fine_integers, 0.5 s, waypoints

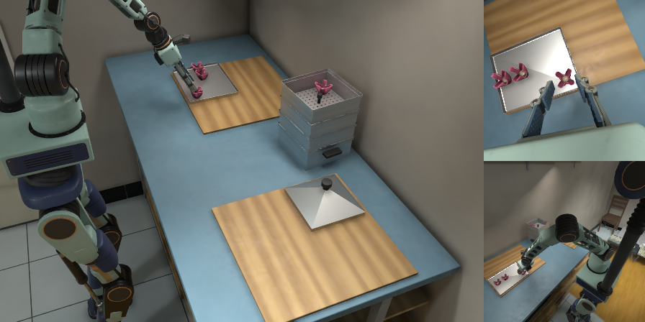R 489 303 930, 45 -4 -89, -9 -100 0, 51. Base. Camera 118 -1148 1822, 28 71 -65, 93 -37 0
48894,30331,93039,30367,-1360,7245,5140,0,0,0

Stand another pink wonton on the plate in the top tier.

48970,30286,91280,30326,-1673,7178,5141,-23,38,-2
